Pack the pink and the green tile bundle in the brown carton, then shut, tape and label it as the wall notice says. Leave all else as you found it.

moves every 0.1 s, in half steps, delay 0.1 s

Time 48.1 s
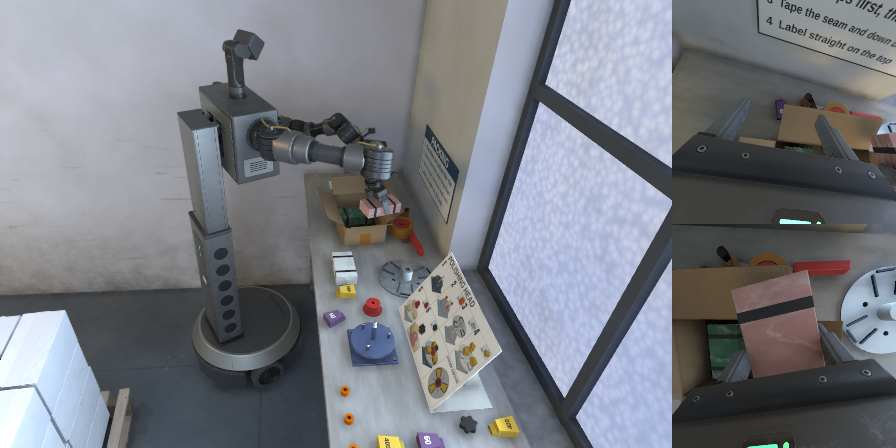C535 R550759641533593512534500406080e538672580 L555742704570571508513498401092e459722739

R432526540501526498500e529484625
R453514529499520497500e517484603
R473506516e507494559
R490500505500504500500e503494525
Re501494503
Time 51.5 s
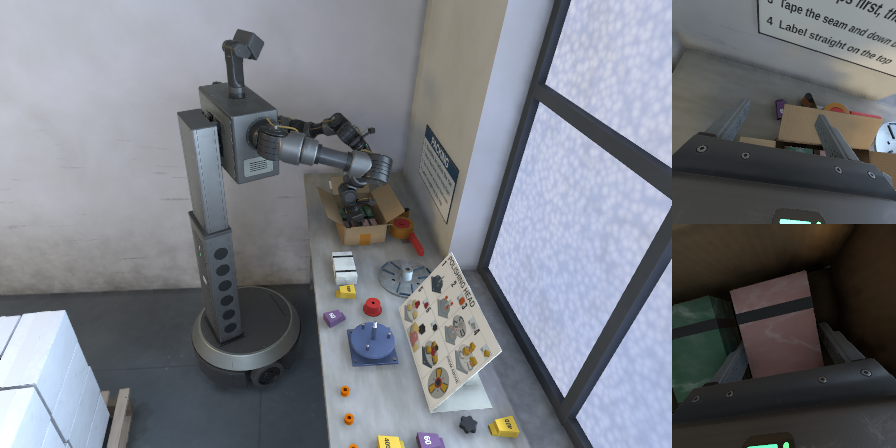C535 R538798652536593507519500402092e540695605 L555742704570571508513498401092e459722739

R500452500 L533520512501508503500
R502424501 L558534521501514506500
R500412500500500500460e508434503 L568546527503518507500
R502396497502502501460e506418494 L552554531504526509500
R507390485503508502460 L517560530502532511500
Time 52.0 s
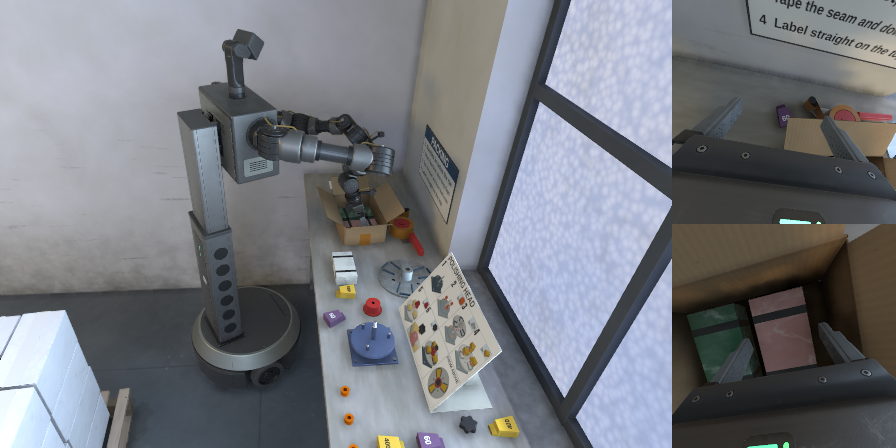C535 R538780652536593508519501402091e542682604 L567751709567574501501501400110e464712740

R521408456508522505500 L461552520501534510500
R532436428512538510460 L418538509500530507500
R543462407517548514460 L392520498501522506500
R546472402519550515460 L388508490501516506500e448564540
R549478398518552516466 L387502487500512504500
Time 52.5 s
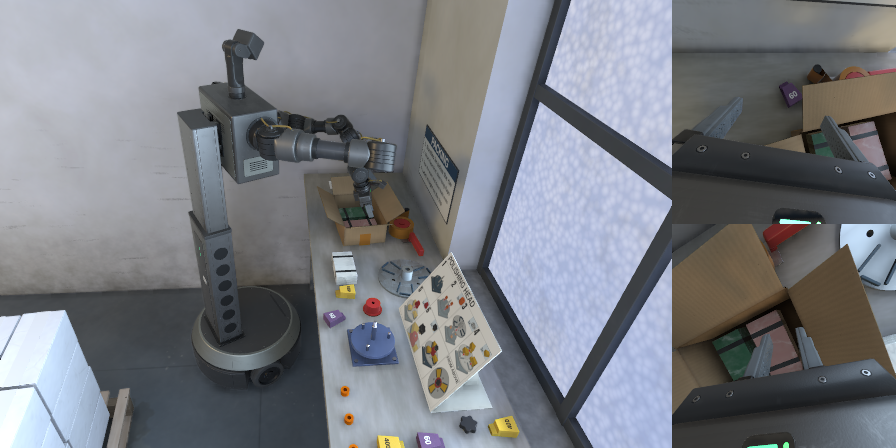C535 R546765635531595508488512401019e537672577 L550759711561578488479501402110e455722751

R549478398518552516500 L388502490500512504500e455544533
R548478400516552515500 L389500491500512504500e465514551
R543478407513548513500 L394500491500512504500e473488564
R537482424510540511500 L412502493500510504500e480478561
R527488446506528509500 L437502495e487478546
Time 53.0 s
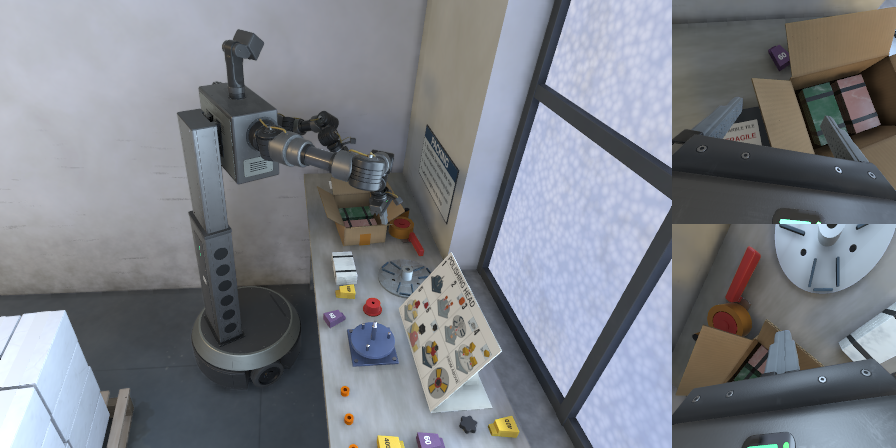C535 R557760612522597510448520417000e523671552 L524759708558580482470500405110e446726763

R514496471 L463502498501504503500e495484526
R505498489501506503500
R500500500
hold
hold
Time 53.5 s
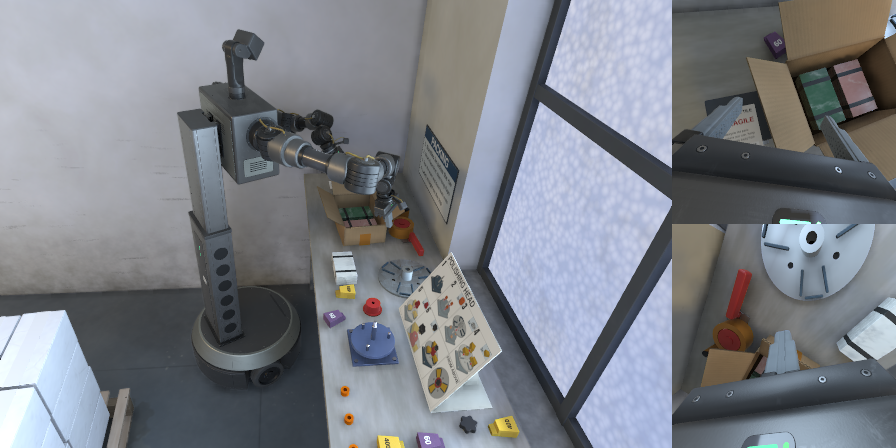C535 R559759609520597510442520421000e522672550 L520759708556580481468500405110e446724766

hold
R499518502498490499500 L502516497500496507500e511486498
R501538503497480498500 L503534495503494514500e524472492
R500562504494470498500 L507556493507490523500e542456479
R502568508492468497500 L509566489508488529500e549452467
R497548519494474498500 L510552480507490526500e549454460
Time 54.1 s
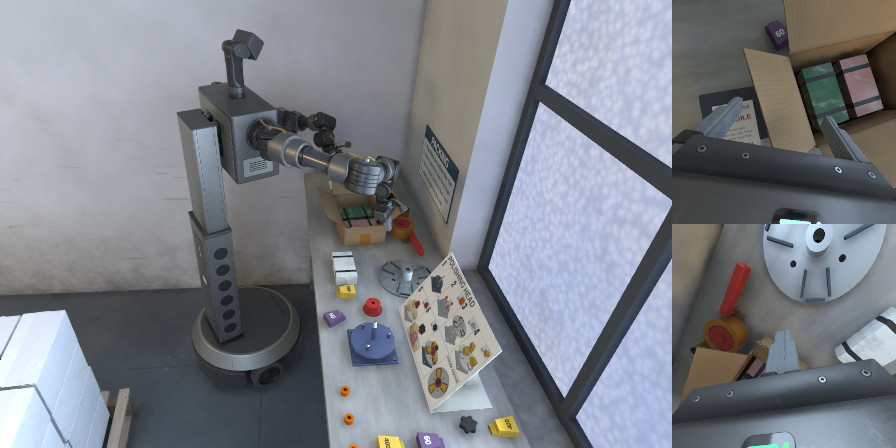C535 R558767609520598510454518413000e524675553 L520767707548587486473499404110e452717763

R494516532498486499500 L507526474505492515500e543456463
R491482537 L505494470e534454477
R490464538 L501474469500500500500e529452485
R490454546 L499460464e527452484
R488454559 L498458456499502497500e528446482
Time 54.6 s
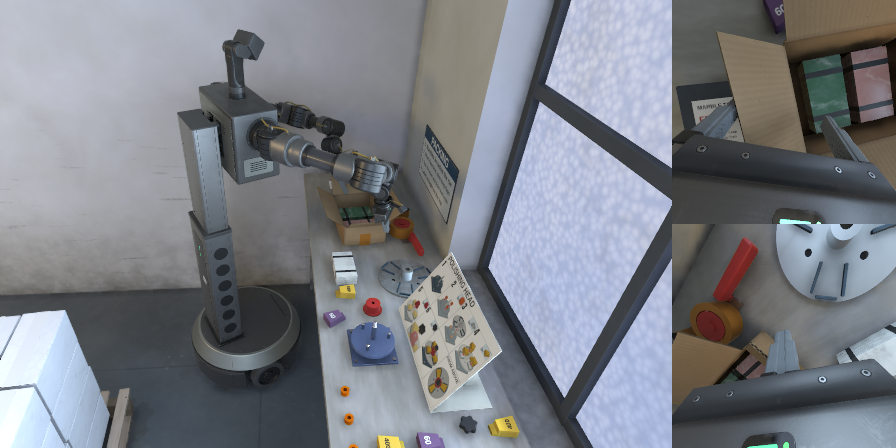C535 R557768617520598510462517409000e528673558 L522769701541591490477500403110e461706757

R486466574 L498460440498502496500e532442468
R483480586e541478581 L500464426499504494500e532450457
R479504591 L501472413499504494500
R480528587 L501482410499504494500
R483552575 L502496408499502494500
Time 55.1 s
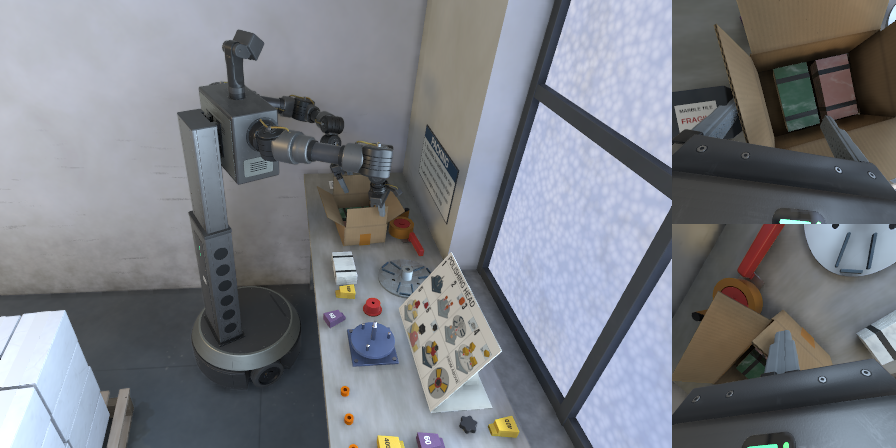C535 R553763636520597510462517409000e536670576 L523761684544589488475500403110e468696745

R488564559 L501508410497504493500
R492562538 L499530416497504493500
R496550521 L497548427499504494500
R497528512 L495556445499502494500
L494556465498502496500
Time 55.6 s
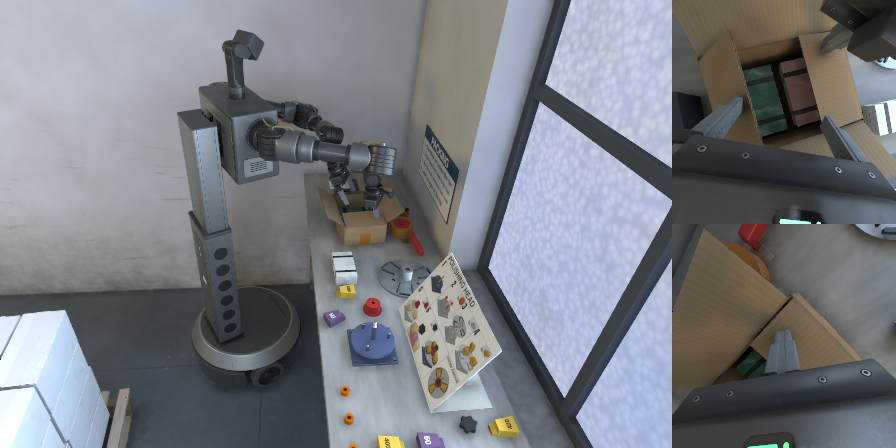C535 R551776646520598509462516409000e540678588 L523767665547587487472500404110e469702731

R499502502 L496550481
L498542492
L499526497
R500502500500500500500 L500512500
L500504500
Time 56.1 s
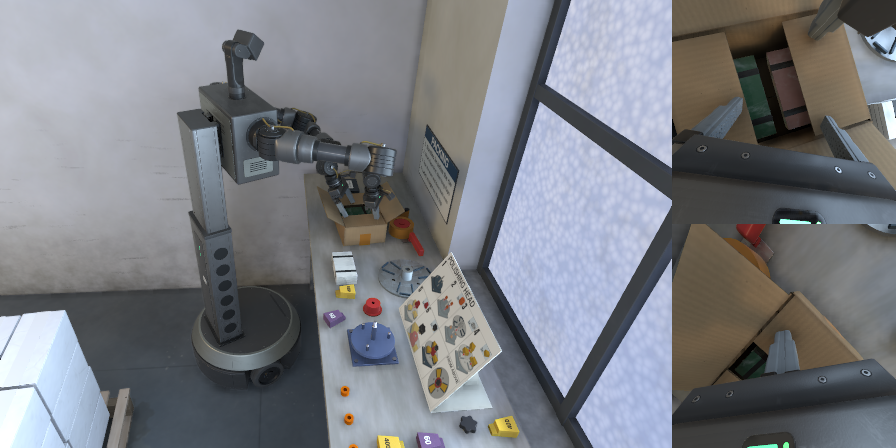C535 R551776647520598509462516409000e540678588 L522776661549586486472500404110e468707729

hold
hold
R500478500
R500452500
R501416498e495442485
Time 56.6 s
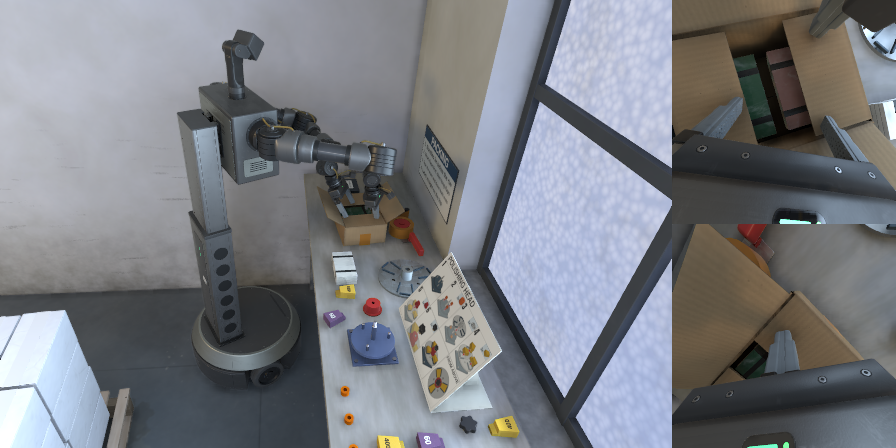C535 R551772647520598509462516409000e540675587 L522776661549586486472500404110e468707729

R501396498502504501500
R510406499503518502500
R519436500506534506500
R528472501509546508500 L500504500
R532492502511552509500
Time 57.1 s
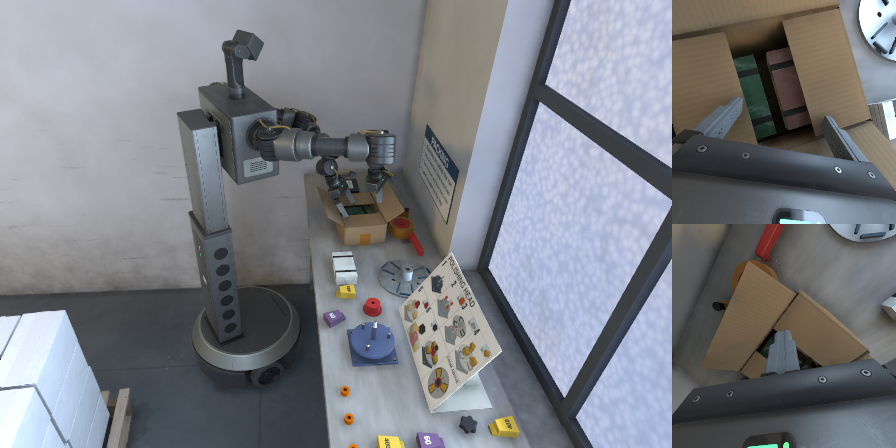C535 R554754647519598510445519418000e538665584 L522776661549586486472500404110e468707729

R532502502513556509500
R532504502513556509500
R532504502511556509500
R532504502511554509500e502502508
R531504503511554509500
